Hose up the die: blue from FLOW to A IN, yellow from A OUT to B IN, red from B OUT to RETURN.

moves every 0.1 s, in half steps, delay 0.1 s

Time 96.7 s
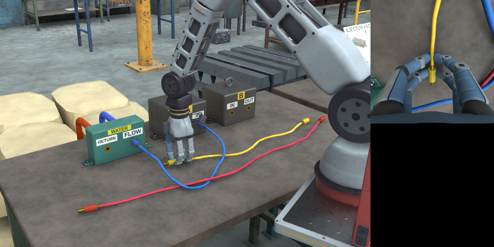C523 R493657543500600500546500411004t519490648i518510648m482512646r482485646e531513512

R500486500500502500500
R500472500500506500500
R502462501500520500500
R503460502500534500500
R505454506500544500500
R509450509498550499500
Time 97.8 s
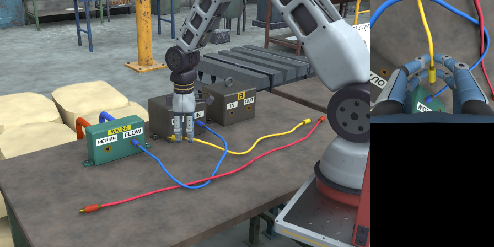C523 R498638548501600500487500401004t519490648i518510648m482513646r482486646e542502508

R536504540500554497500
R529514542500554497500
R520522541498552499500
R502532538498552499500
R490536532500552497500
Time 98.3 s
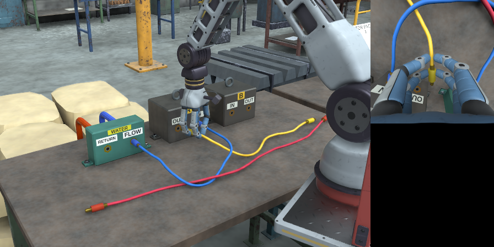C523 R506640558502600498442500418004t519490648i518510648m482513646r482486646e546504515

R482528529501542498500
R483514525500530500500
R483506520
R487502515500506500500i500457469
R493500510
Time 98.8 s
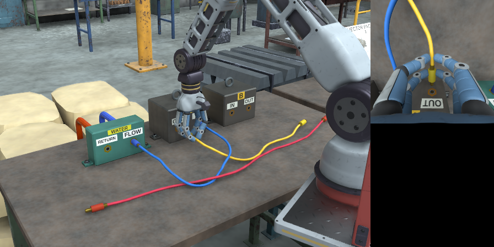C523 R503646565502600497419500441004t519490648i518510648m482513646r482486646e542511521

R497500505502500501500
hold
hold
hold
R495500507
R490500515500498500500
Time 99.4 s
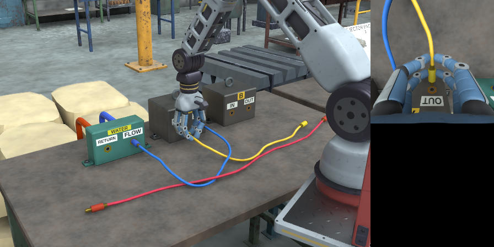C523 R502646567502600498419500441004t519490647i518510648m482513646r482486646e541512522

R487500518
R490500515
R490500515
R489500516
R487500518
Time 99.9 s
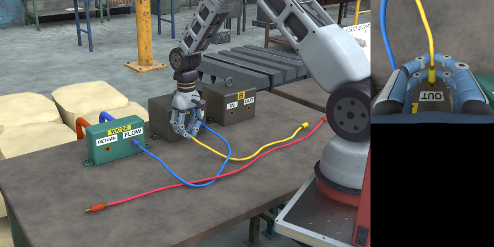C523 R499646570502600498420500441005t519490647i518511648m482513646r482486646e540514523

R486500520
R486500520
R486498520
hold
R490498510
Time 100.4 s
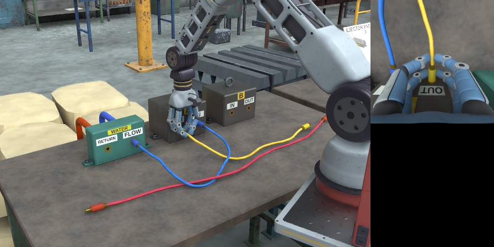C523 R497646574502600497420500441005t519490647i518511648m482513646r482486646e539517525

hold
hold
R498500503
R502500497
R502500497
hold
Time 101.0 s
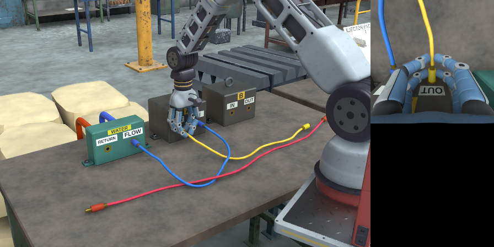C523 R497646574502600498420500441005t519490647i518511648m482513646r482486646e539516525

hold
Rt500527484i500461473m500465478r500535479
R500500500t500511493i500480488m500482491r500518491
Rt500491498i500506497m500505499r500496499
Rt500484499i500516498m500514500r500488500
Rt500482501i500519500m500515501r500487501
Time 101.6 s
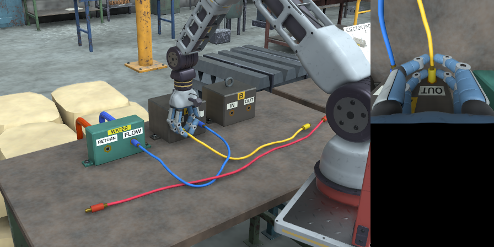C523 R497646574502600498420500441009t519486645i518511646m482515646r482483646e539516525

Rt500490501i500513501m500511501
Rt500498500i500505500m500504500r500497500
R501496498
R508478489i500499500m500499500r500501500
R519460477500502500500
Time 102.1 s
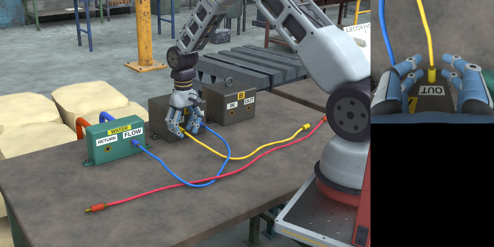C523 R498646573502600498420500441038t519473646i518527646m482527646r482473646e540516525

R542454464502512501500
R569464461500524500500
R597476483499534502500
R612490515499542502500
R620500538500546500500
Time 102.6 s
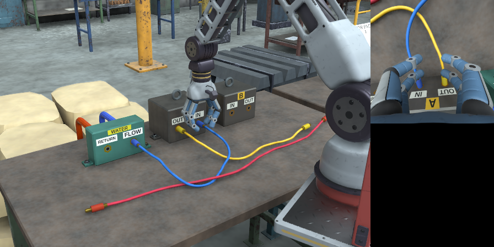C523 R514637567500600498410499457037t519473646i518526646m482527646r482474647e550504518

R620504545501548498500
R618504548501548498500
R618502548500548500500
R618504548500546500500
R618504548501546498500
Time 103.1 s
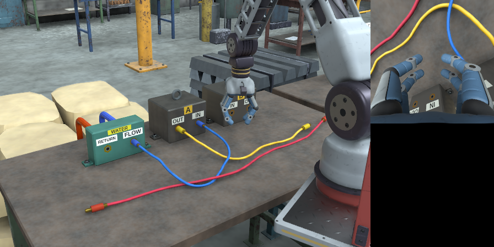C523 R542637577499600498400499495037t519473646i518526646m482526646r482474647e567501524

R618504548501548498500
R618504548501548498500
R618506548501546498500
R616510550501546498500
R616520547501548498500
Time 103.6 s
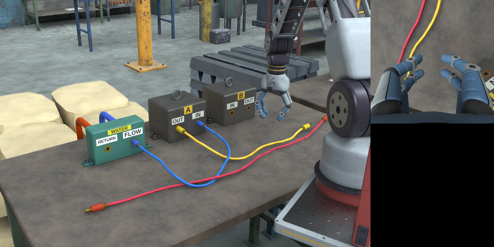C523 R577639591499600499409499541037t519473646i518526646m482526646r482474647e583502531

R610532545501546498500
R593540538501540498500
R571540531501532498500
R547532521501520498500
R530524513501510498500
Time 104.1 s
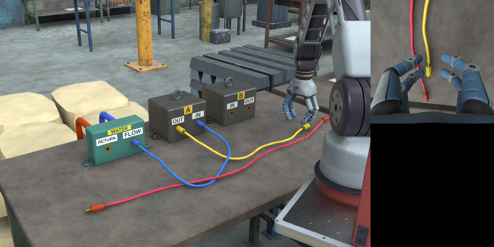C523 R601647600499600499429500570037t519473646i518526646m482526646r482474647e597510541

R515514506
R506506502
hold
hold
R502518497t500503500i500497500m500497500r500503500
R503532495500502500500t500504500i500496500m500495500r500505500
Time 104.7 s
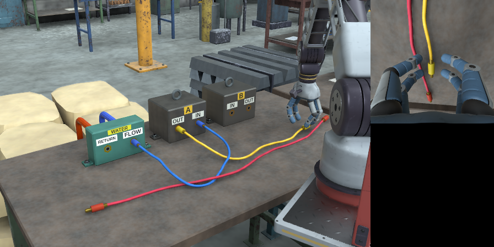C523 R604650601500600500430500572037t519473646i518526646m482526646r482474647e599513543

R502536497t500504500i500496500r500505500
R501526498t500504500i500496500m500495500r500505500
R500516500t500504500i500496500m500495500r500505500
R500508500t500504500i500496500m500495500r500505500
Rt500504500i500496500m500495500r500505500
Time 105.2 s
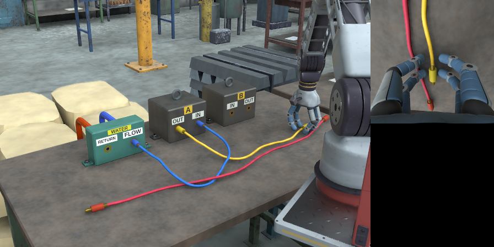C523 R605657601500600500431500573025t519480646i518521646m482520646r482480646e600517546

Rt500504500i500496500m500496500r500505500
Rt500504500i500496500m500496500r500504500
Rt500504500i500496500m500495500r500501500
Rt500504500i500496500m500501500r500499500
Rt500504500i500496500m500501500
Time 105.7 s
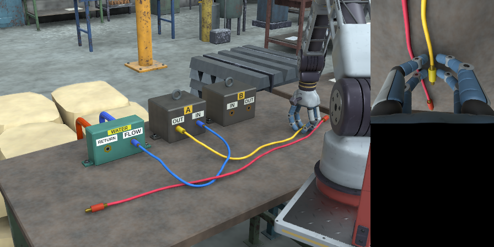C523 R604657601500600500431500573013t519486646i518515646m482516647r482484647e600517546

Rt500504500i500496500
Rt500504500i500496500
Rt500504500i500496500
Rt500505500i500495500
Rt500506500i500494500
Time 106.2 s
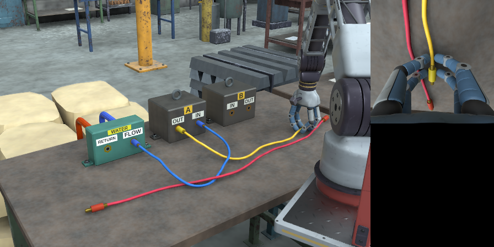C523 R604657601500600500431500572006t519489647i518512647m482516647r482483646e600517546

Rt500502499i500493499
R500506500t500508496i500489495m500491497r500508497
Rt500519490i500474486m500475489r500524490
Rt500529483i500462475m500464479r500536480
Rt500531481i500458471m500461475r500538476
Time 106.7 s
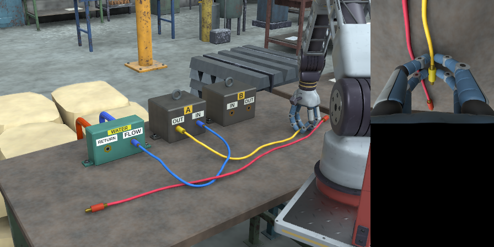C523 R604657601499600500431500572005t519490647i518511647m482514646r482485646e600517546

R501502498m500462476r500537477
R501488498501498498500
R498472499501492498500
R493452500500480500500
R485442497500466500500
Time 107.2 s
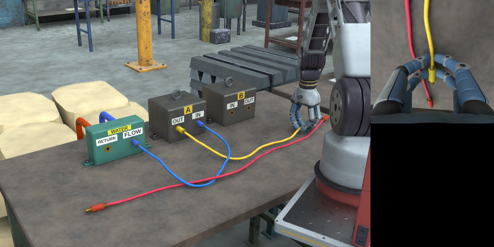C523 R604654601500600500430500571004t519491647i518511647m482514646r482487645e600515545

R469436493500454500500
R449440489498448499500
R433454487498446499500
R423470485500446500500
R417486483500446500500
